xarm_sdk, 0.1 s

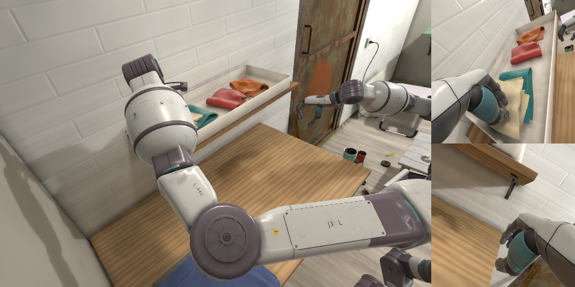R 717 -116 153, 24 16 -96, 95 18 26, 38, tips 21 29 153, 30 87 155, 5 87 154. L 748 535 410, 4 3 -100, -82 58 -1, 8, tips 21 -44 153, 30 -72 154, 6 -72 154. Base. Camera 49 749 844, 70 -36 -61, -53 -84 -11
right.set_servo_cartesian([717.2, -116.5, 153.2, 164.6, -6.0, 102.4])
right.set_gripper_position(268)
right.move_thumb(20.8, 29.0, 153.2)
right.move_index(29.8, 87.1, 154.5)
right.move_middle(5.5, 86.8, 154.3)
left.set_servo_cartesian([747.8, 534.8, 410.5, -179.2, 3.0, -125.1])
left.set_gripper_position(56)
left.move_thumb(21.2, -43.8, 153.5)
left.move_index(29.9, -72.1, 154.5)
left.move_middle(6.1, -72.1, 154.3)
base.move(0.0, 0.0, 0.0)

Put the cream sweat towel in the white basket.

right.set_servo_cartesian([717.5, -116.4, 153.3, 164.6, -6.0, 102.4])
right.set_gripper_position(270)
right.move_thumb(21.0, 29.4, 153.2)
right.move_index(29.8, 87.5, 154.5)
left.set_servo_cartesian([745.2, 543.4, 408.5, -179.3, 3.0, -125.1])
left.set_gripper_position(57)
left.move_thumb(21.2, -43.6, 153.7)
left.move_index(29.8, -71.8, 154.4)
left.move_middle(5.1, -73.0, 154.3)
base.move(0.1, 0.0, 0.0)
